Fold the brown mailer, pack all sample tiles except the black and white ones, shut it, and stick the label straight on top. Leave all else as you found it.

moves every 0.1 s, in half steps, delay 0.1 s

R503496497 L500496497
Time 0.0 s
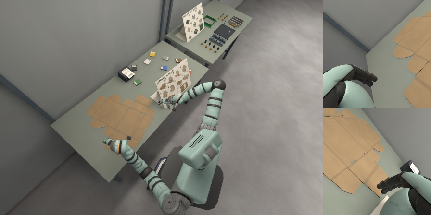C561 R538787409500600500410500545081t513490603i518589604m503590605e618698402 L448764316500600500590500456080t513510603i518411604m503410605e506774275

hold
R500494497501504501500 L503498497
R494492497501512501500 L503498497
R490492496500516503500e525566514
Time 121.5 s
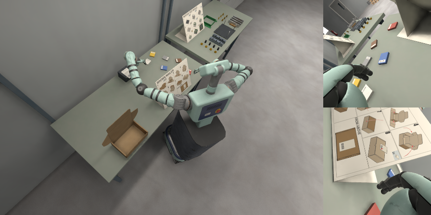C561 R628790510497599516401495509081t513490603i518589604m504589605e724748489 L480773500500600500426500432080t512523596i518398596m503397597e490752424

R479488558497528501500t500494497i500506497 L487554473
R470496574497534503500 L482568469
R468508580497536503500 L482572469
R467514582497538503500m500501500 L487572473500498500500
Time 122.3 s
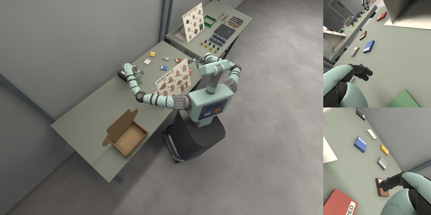C561 R613793543501600509419496558081t513484600i518591603m504595602e702758503 L475798491500600500427500431080t512523596i518398596m503397597e490765414

R457500569499538502500i500503498 L503498499
R455498568499538504500i500503498
R452498565497536503500i500503498
R451496562497536503500
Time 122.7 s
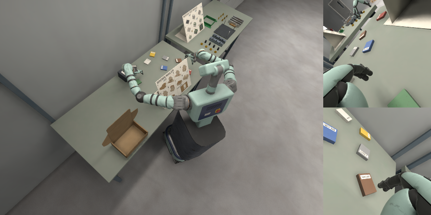C561 R603793559502600505438497579081t513484600i517591603m504595602e685760509 L475798491500600500427500431080t512523596i518398596m503397597e490766414

R450498560499538502500
R449500557499538502500
R451504553499536504500
R455514549499536504500
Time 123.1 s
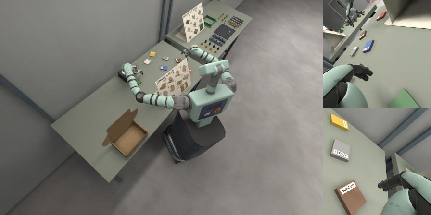C561 R592794572501600501463500593081t513484600i517591603m504595602e664758511 L475798491500600500427500431080t512523596i518398596m503397597e490766414

R460524540499536502500
R476518523500524500500
R493504506502508501500
R503498499
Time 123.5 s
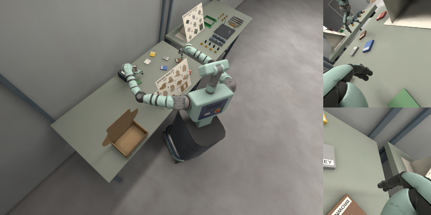C561 R585798578500600499479501598081t513484600i517591603m504595602e651757510 L475798491500600500427500432080t512523596i518398596m503397597e490766414

L505494498
hold
hold
Ri500503498
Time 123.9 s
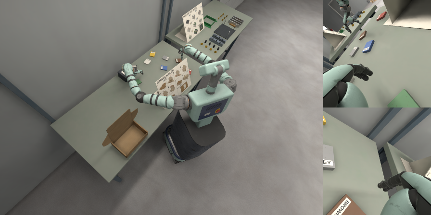C561 R585798578500600500479500598081t513484600i517591603m504595602e651757510 L475798491500600500427500431080t512523596i518398596m503397597e490766414

Ri500503498
R506496496i500503498
hold
Ri500504498
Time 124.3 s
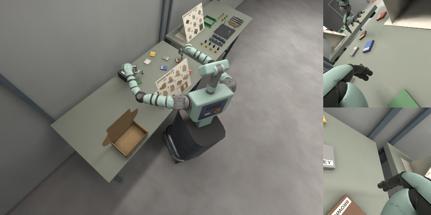C561 R586798578500600500479500598081t513484600i517591603m504595602e651757510 L475798491500600500427500431080t512523596i518398596m503397597e490766414

hold
R501508498t500505503i500493502m500495503 L501506496t501496503i500504503m500505503
R499528497t500510504i500488502m500489503 L500526494500502500500t501490507i500510507m500511507
R498540495t500512504i501487501m500487502 L499542493t501489507i500512508m500512508
R498542495500502500500t500512502i501491499m500488500 L500544494i500513506m500512505
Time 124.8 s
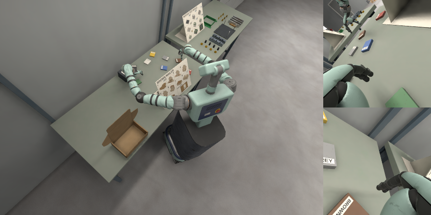C561 R585803578500600500479500598081t513490603i517581606m504588605e650760509 L475802491500600500427500432080t513517600i518403600m504404602e490768414

R499538497i500491499m500488500 L502538494t500493503i500515504m500513502
R503534497t500503500i500495500m500488500 L501530496t500490502i500513502m500513500
R504528495t500505500i500494500m500489500 L503528497t500488502i500509500m500512500
R503526497t500510500i500495500m500495500 L504526500t500489501m500505500
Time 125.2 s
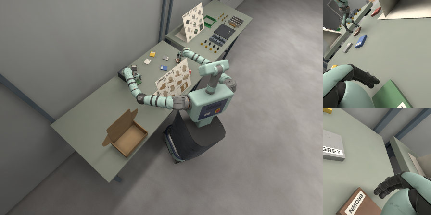C561 R585812577500600500480500598061t513499604i518571605m504573605e648763507 L474812490500600500426500432072t513506604i518422607m504420605e492772414

R503522497t500512500m500496500 L503520499t500495500i500499499m500504500
Rt500501500i500498500m499500500 Lt500499500i500499500m500501500
Rt500504501i500495500m500498500 Lt500494501i500503500m500504500
Rt500505501 Lt500488502i500508501m500506500
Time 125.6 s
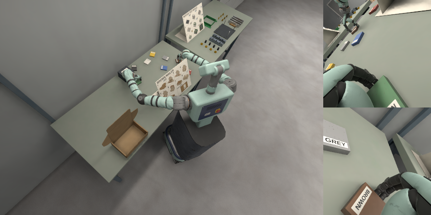C561 R585815577500600500480500598053t512504605i518569605m504570605e647764507 L474815490500600500426500432068t513502604i518421606m504422605e493773414

Rt501510500i500492500m500495500 Lt500486501i500509501m500507500
Rt501511499i500492499 Lt500486501
Rt501512499i500491499m500495499
R501490496t501514499i500490499m500494499 L503490499
R503472497 L503472499
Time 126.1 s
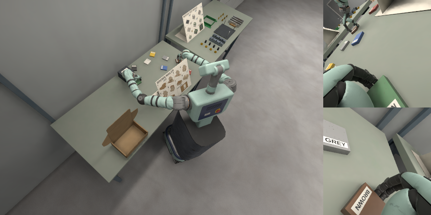C561 R585815577500600500480500598051t513505605i518567605m504568605e647764507 L474815490500600500427500432065t513500605i518423606m504422605e492773414

R505454498m500495499 L508454497
R507446499 L521450496
R519438501500502500500 L535450499
R539430509500506500500 L550448505
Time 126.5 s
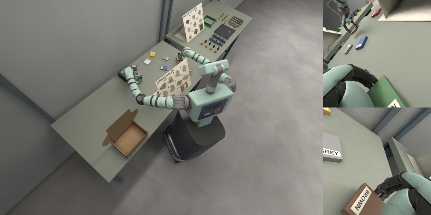C561 R586804578500600500481500598051t513505605i518567605m504568605e651760509 L478806490500600500427500432065t513501605i518423606m504422605e490770411

R555428518499508502500e535468514 L550436509
R563432519500508500500e538468513 L532416513
R565432520500508500500e535470510 L515404517
R563430519500506500500e531470508 L506402517
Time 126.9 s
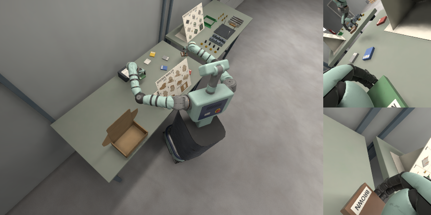C561 R599789582500600500487500599050t513505605i518567605m504568605e660754512 L485789493500600500427500432065t513501605i518423606m504422605e488763413

R549442513500506500500 L503402520
R526470506 L504402523
L503404525
L505404530
